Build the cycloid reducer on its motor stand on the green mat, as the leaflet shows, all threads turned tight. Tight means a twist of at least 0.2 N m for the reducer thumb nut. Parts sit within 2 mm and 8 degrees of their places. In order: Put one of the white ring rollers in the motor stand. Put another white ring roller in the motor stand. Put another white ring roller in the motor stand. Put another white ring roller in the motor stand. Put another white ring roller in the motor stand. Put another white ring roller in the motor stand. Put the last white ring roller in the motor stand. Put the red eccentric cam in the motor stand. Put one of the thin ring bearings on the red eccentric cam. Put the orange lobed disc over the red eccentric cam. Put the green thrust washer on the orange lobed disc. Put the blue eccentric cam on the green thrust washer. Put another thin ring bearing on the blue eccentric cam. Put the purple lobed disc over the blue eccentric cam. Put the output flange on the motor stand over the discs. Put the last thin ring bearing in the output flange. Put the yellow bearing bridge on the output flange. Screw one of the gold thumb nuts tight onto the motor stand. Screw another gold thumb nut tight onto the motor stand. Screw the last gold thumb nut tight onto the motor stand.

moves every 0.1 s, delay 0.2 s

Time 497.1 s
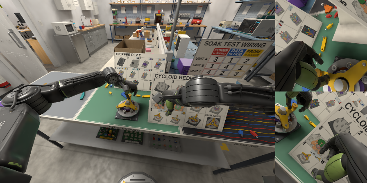C542 R533588317500600500489500599025t515519624i515575625m507544574r490540566l479539559e613551288 L491609358500600500423500436017t515475624i515431625m507456574r490460566l479461559e408561302 E500541

L476500522
L469500509t491494499
L475500493t490489499
L493501476t498497500
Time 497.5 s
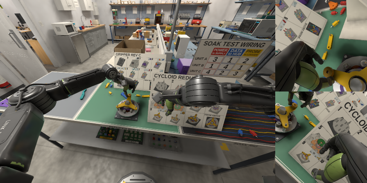C542 R533588318500600500489500599025t515519624i515575625m507544574r490540566l479539559e612551288 L485609367500600500423500436022t519480625i515431625m507456574r490460566l479461559e410561304 E500541

L510499469
L524498476t501501500e506496504
L530499486i502512499e515496509
L520497508
